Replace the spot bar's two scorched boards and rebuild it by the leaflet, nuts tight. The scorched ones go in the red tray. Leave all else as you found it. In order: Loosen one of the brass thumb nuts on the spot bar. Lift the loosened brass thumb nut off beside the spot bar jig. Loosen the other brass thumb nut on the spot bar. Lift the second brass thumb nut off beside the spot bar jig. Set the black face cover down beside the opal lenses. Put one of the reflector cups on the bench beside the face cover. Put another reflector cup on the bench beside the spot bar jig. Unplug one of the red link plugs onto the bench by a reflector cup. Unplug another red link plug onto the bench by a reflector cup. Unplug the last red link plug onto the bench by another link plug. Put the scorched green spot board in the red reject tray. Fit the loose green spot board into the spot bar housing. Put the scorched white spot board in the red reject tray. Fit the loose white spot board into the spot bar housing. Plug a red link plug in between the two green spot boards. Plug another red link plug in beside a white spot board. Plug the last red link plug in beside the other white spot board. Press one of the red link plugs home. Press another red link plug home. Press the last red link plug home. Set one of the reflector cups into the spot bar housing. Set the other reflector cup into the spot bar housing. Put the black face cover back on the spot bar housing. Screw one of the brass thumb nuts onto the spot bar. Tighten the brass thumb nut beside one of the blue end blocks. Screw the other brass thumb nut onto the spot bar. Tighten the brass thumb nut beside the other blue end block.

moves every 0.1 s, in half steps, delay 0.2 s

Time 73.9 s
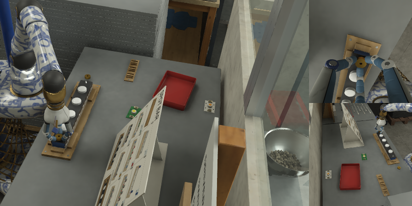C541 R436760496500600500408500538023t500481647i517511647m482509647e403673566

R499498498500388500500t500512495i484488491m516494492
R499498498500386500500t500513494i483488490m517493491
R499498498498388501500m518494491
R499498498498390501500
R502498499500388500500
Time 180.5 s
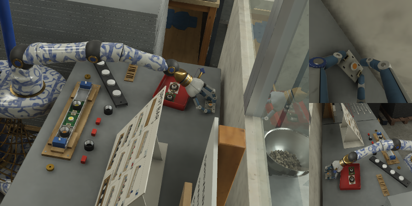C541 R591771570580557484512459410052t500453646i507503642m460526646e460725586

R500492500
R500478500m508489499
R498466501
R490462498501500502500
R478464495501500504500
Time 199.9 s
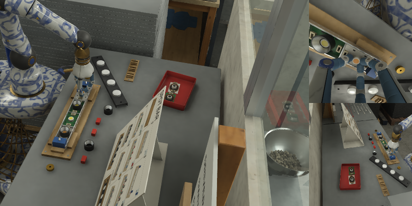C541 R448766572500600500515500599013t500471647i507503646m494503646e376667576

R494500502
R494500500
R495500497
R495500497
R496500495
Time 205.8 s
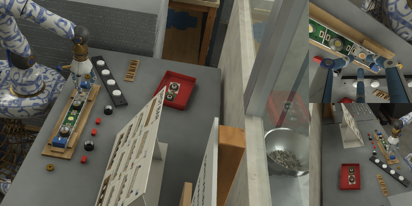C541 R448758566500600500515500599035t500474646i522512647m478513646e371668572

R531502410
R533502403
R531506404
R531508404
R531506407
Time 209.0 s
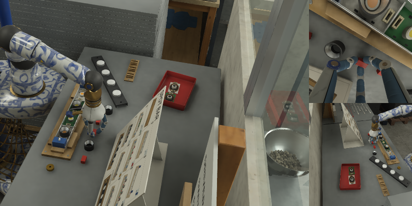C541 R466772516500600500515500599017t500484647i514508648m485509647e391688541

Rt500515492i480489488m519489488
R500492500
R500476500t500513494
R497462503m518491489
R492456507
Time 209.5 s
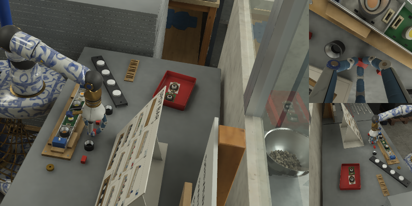C541 R466772516500600500515500599014t500486645i513507646m486507646e391688541

R483456517
R471462530
R454470545e457464542
R439476558e448458556
R436484563
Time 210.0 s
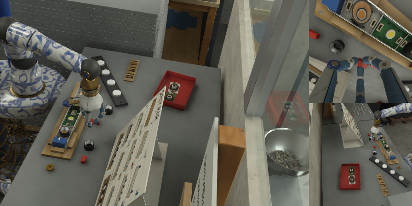C541 R462761519500600500515500599014t500486646i513507646m486508646e387682547

R439494561
R449502552
R460508540
R474516525
R486524512
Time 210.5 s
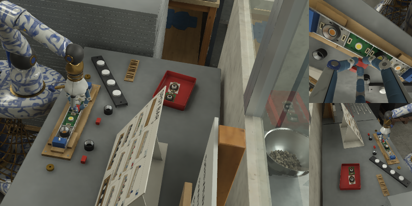C541 R446758534501600499515501599014t500486646i513507646m486508646e374671565

R495522504
hold
R500502500
hold
hold
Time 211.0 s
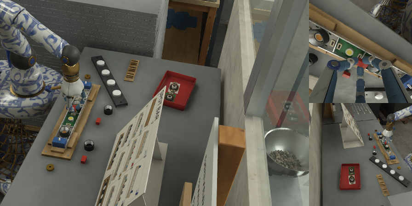C541 R443762538500600500515500599014t500486646i513507646m486508646e373670567

R500500500
R499504498
R499508498
R499510498i481491489
R500510500
R500510500
R500510500
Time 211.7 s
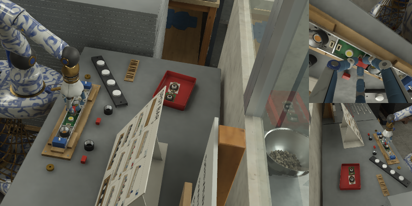C541 R442764538500600500515500599014t500486646i513507646m486508646e373671567

R500510500
R500506500
R500500500
hold
R500500500
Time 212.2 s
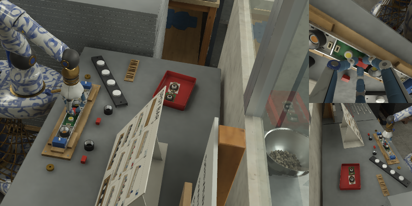C541 R442766538500600500515500599014t500486646i513507646m486508646e373671566

hold
Rm519492489
hold
Rt500509495i486493492m514494492
Rt500503499i495498498m505498498
R500498500t500499500i501500500m499500500
Rt500499500i501500500m499500500
Rt500498500i501501500m499500500
R500498500t500498500i501501500m499501500
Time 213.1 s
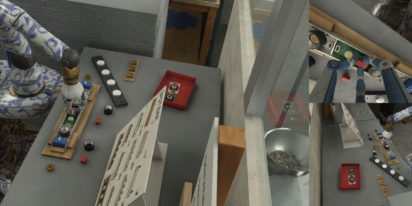C541 R442766538500600500515500599016t500485646i514507647m485508646e373671566

R500494500t500494500i506504500m495503500
R500482500t500493500i507505499m493504500
R500472497500502500500t500494500m495503500
R504472486500518500500i503502500
R509476474500538500500t500498500
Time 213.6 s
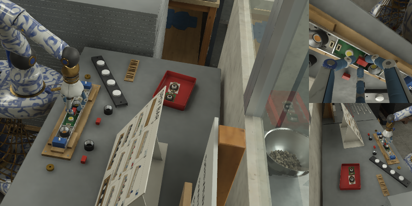C541 R442763538500600500515500599030t500478646i520511646m479511646e373670567

R516484457500564500500
R517490446500586500500
R520496441500596500500
R520500441500600500500e528516465
R519502439500600500500e527518464
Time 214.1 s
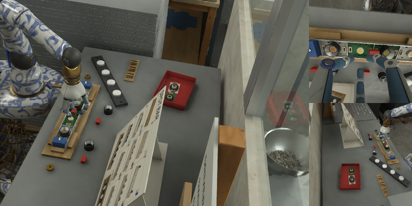C541 R445758529500600500557500582035t500475646i522513646m478512646e378670567

R519502439499600498500e528518468
R520502441499600498500e531518471
R520504441499602498500e532520470
R520504441499600498500
R519504439500602500500
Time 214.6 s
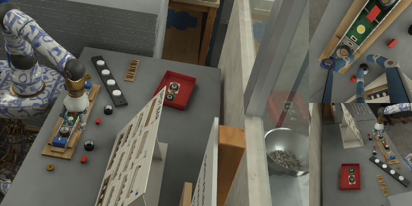C541 R451759511500600501600500493035t500475646i522513646m478512646e386675557

R519504439500600500500
R519504442499600498500
R519504442497602500500e535530473
R519508442499600498500
R517512446499592498500
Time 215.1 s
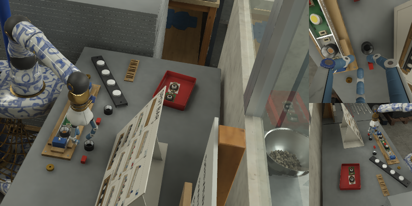C541 R457760495500600501553501415035t500475646i522513646m478512646e397682549

R515514456500578500500
R509520471498552501500
R504524486497526500500
R502514496499510498500
hold
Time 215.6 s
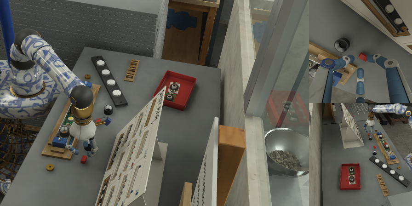C541 R460765484499600501488500401035t500475646i522513646m478512646e406691543

hold
hold
R499510498
R499520496500498500500
R500526497
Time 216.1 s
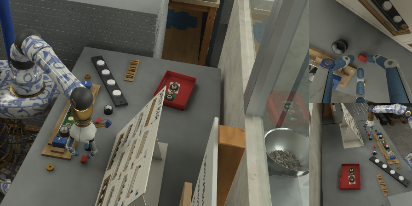C541 R461766483500600500485500401035t500475646i522513646m478512646e406692542

R500524500
R500518500
R499512498
R500506500
hold
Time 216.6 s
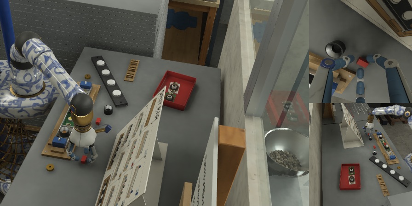C541 R461772483500600500486500401035t500475646i522513646m478512646e406693541

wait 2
Rt500504500i495497500m504498500
Rt500510500i491495500m509495500
Rt500511500i490494500m510495500
Rt500503500i498499499m502499499
Rt500503499i494496497m506497497
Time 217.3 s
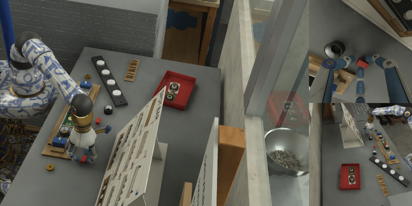C541 R461772483500600500486500401027t500479646i518511647m481511647e406693541

Rt500507496i487493493m512493493
Rt500513493i481490489m518490489
Rm517491490
R500490500
R500476500t500510495
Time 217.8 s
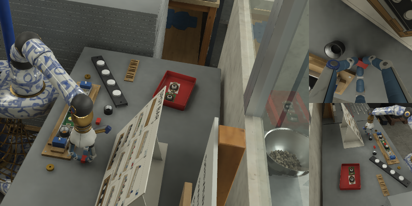C541 R461772483500600500486500401014t500485645i513506645m486507645e406693541

R498464504
R495456510
R489456520e482474518
R479462537m518493490e471462530
R470472557e464448547
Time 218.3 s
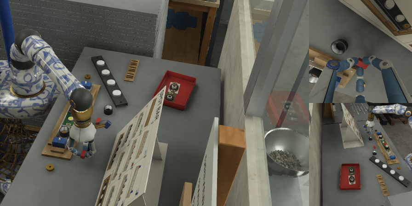C541 R460767483500600500486500401013t500486645i513506645m486507645e406691543

R462478575i483493490e458440562
R455484586m518494491
R452488589
R454494587
R460498579501502502500
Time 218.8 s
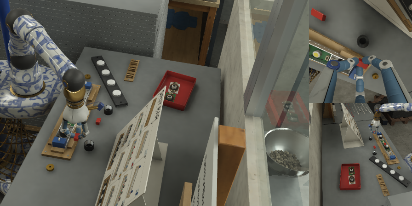C541 R451758500500600500486500401012t500487644i513506645m486506645e396677557

R468502564
R474508549
R482516531
R492524515
R498522507
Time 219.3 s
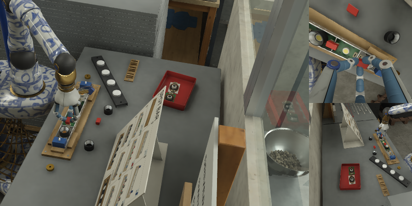C541 R441758519500600499485499401012t500487644i513506645m486506645e389668575

R500512503t500508496i482494490m518494490
hold
hold
hold
R502502499
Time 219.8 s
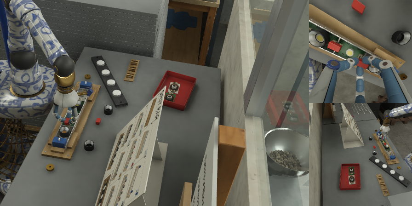C541 R440762521500600500485500401012t500487644i513506645m486506645e389667576

R503504500m519495490
R501506502
R500508500
R500510500
R500510500i481495489
R500510500
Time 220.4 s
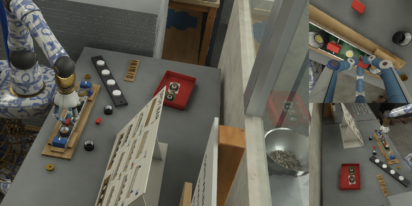C541 R440764521500600500485500401012t500487644i513506645m487507645e389668575

R500510500
R500508500m520495489
Rt500507497
Rm519495490
hold
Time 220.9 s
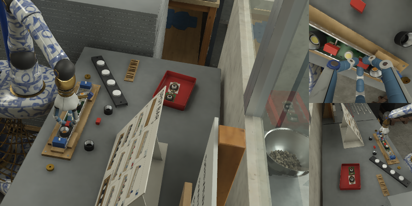C541 R440766521500600500485500401012t500487644i513506645m487507645e390668574

hold
R500500500t500503498i490497495m510497495
Rt500500499i499500500m501500500
Rt500499500i501500500m499500500
R500500500t500499500i501501500m499501500
R500498500t500498500i501501500m499501500
R500494500t500497500i502502500m498502500
R500484500t500492501i506505500m494505500
R501474502t500492502i506505501m494504501
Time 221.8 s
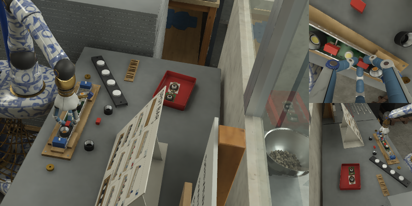C541 R440766521500600500485500401017t500485644i515507646m484508646e390668574

R510472505t500494502m496503501
R521476509t500496501
R536484517
R551490525m499501500
R564498532i501500500
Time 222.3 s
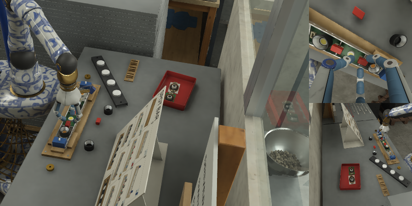C541 R443760522500600500485500401033t500475647i521512646m479512646e390667576

R571504537e521510479
R571508534
R566512530
R553514528
R540516521500500497500
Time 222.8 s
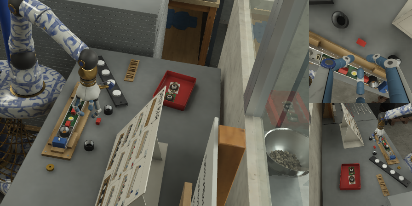C541 R459760530499600500485500401035t500475646i522512646m478513646e395670572

R523520512
R511522504
R504514502
R500506500
hold
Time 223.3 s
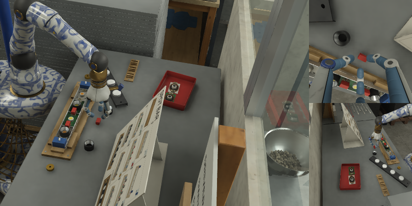C541 R468765535500600500485500401035t500475646i522512646m478513646e401672569

hold
R499510498
R497520497
R499524496
R500524497
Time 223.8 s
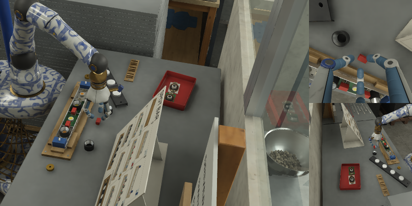C541 R468767535500600500485500401035t500475646i522512646m478513646e401672569

R500518500
R500512500
hold
hold
hold
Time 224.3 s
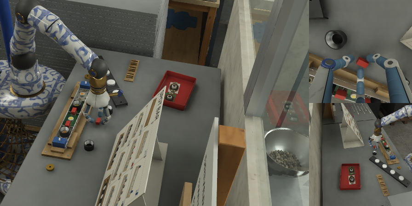C541 R468772534500600500485500401035t500475646i522512646m478513646e402673567

Rt500505500i495498500m504498500
Rt500511500i490495500m509495500
Rt500512500i490494500m510494500
Rt500501499i498499499m502499499
Rt500505497i492495496m508496496
Rt500511494i485492491m514492491
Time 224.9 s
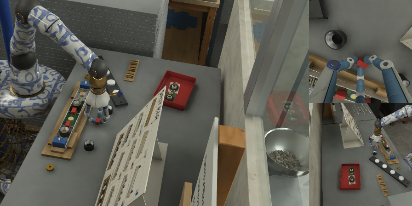C541 R468772534500600500485500401017t500484647i514508647m485509647e402673567

Rt500515493i481489489m518490489
Rt500513494
R498492501
R498476501
R498462504
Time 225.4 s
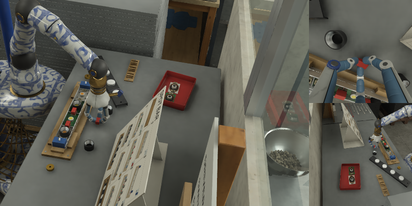C541 R468772534500600500485500401013t500486645i513507645m486508645e402673567

R494454508
R483456520
R469462535
R455470552
R444476567
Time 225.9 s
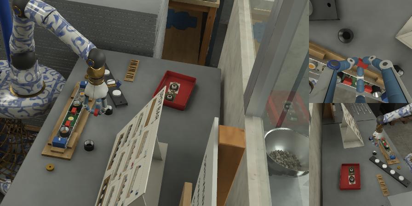C541 R465762538500600500485500401013t500486645i513507645m486508645e399670572

R439486573
R441494569
R450500559i483491490m517491491
R464506544
R475516529
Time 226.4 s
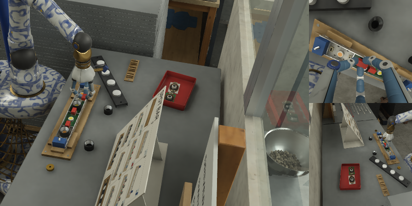C541 R451758555501600499485499401013t500486645i513507645m486508645e388664594

R488526513
R497522505
R498512501
R498502501
hold
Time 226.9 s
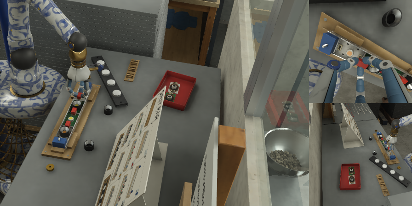C541 R446762560500600500485500401013t500486645i513507645m486507645e385664601

hold
R500502500i482492489m518492490
R502506499
R502508499
R499508498
R499508498
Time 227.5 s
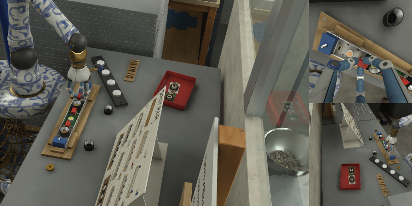C541 R446763560500600500485500401013t500486645i513507645m486508645e385664600

R500510500
R500510500
R500510500
hold
R500502500
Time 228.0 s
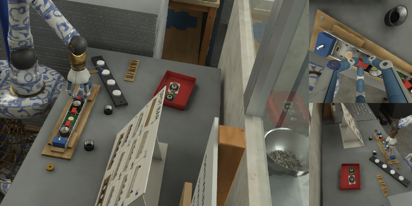C541 R446766560500600500485500401013t500487645i513507645m486508645e386664599

R500500500
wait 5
Rt500507497i489495495m511495495
R500498500t500501499i498499499m502499499
Rt500499500i501500500m499500500
Rt500499500i501501500m499501500
R500498500t500498500i501501500m499501500
R500496500t500498500i501501500m498501500
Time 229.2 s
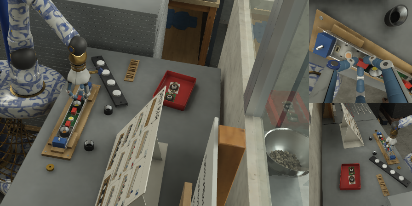C541 R446766560500600500485500401016t500485645i514508646m485508646e386664599

R500488500t500497499i502502499m497502499
R500482500t500498500m498501500
R500476500t500497500i503501500
R500476500t500497501i503501501m499501501
R500486500t500497501
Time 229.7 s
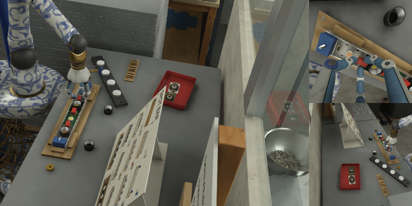C541 R446764560500600500485500401023t500482645i516510645m482510645e385664600

Rt500498501
hold
hold
R498494489t500504500i496498500m504498500
R496490474
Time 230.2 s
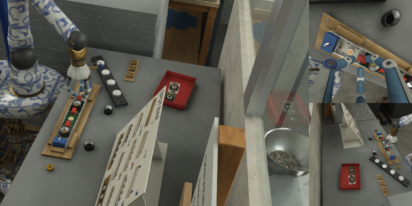C541 R446760560500600500485500401027t500478646i519511646m481511646e384664601

R494492463t500504500m504498500
R492496457t500504500i496498500m504497500
R491498453t500504500i496498500m504497500
R492500451t500504500i496498500m504497500
R492500451t500504500i496498500m504498500
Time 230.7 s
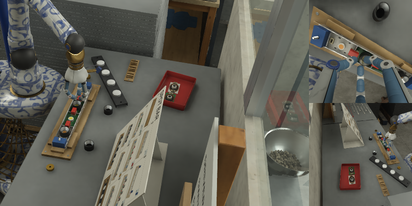C541 R445759552500600500485500401016t500484646i514508646m486508647e385664598

R492500451t500504500i496498500m504498500
R492498451t500504500i496497500m505498500
R492500451t500504500i496497500m505497500
R491500453498500501500t500504500i496497500m505497500
R491500453t500504500i495497500
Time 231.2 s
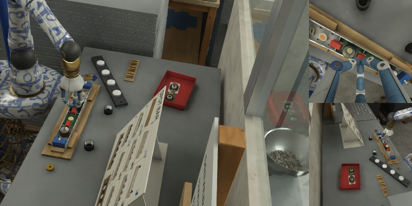C541 R443759540500600501485501401005t500490646i509506647m491505647e387664590

R494500453t500502499i497498498m504498498
R492500451t500505498i494497496m507496496
R492502454i494497496
R493506458
R495512467
